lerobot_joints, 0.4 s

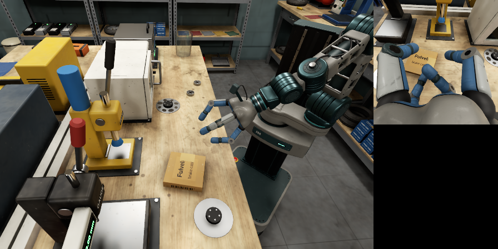R joints -86 105 -3 126 20 4 147, 483 -98 153, 59 -57 -57, -78 -25 -56, 22, tips 0 -64 158, 41 0 157, 0 -23 122, -41 0 157. Torso joints 512. Camera 925 160 631, -57 -46 -68, -65 76 3
{"j1.pos": -85.9, "j2.pos": 104.9, "j3.pos": -2.5, "j4.pos": 125.8, "j5.pos": 20.2, "j6.pos": 3.8, "j7.pos": 146.7, "grip.pos": 14, "thumb_x.pos": 0.0, "thumb_y.pos": -64.0, "thumb_z.pos": 157.6, "index_x.pos": 41.0, "index_y.pos": 0.0, "index_z.pos": 157.5, "middle_x.pos": 0.0, "middle_y.pos": -23.3, "middle_z.pos": 122.0, "ring_x.pos": -41.0, "ring_y.pos": 0.0, "ring_z.pos": 157.5, "t1.pos": 511.8}

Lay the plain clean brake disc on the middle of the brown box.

{"j1.pos": -80.9, "j2.pos": 106.3, "j3.pos": 0.1, "j4.pos": 121.6, "j5.pos": -1.1, "j6.pos": 10.0, "j7.pos": 151.1, "grip.pos": 13, "thumb_x.pos": 0.0, "thumb_y.pos": -63.8, "thumb_z.pos": 157.6, "index_x.pos": 41.9, "index_y.pos": 0.0, "index_z.pos": 158.2, "middle_x.pos": 0.0, "middle_y.pos": -24.5, "middle_z.pos": 112.1, "ring_x.pos": -41.8, "ring_y.pos": 0.0, "ring_z.pos": 158.2, "t1.pos": 511.8}
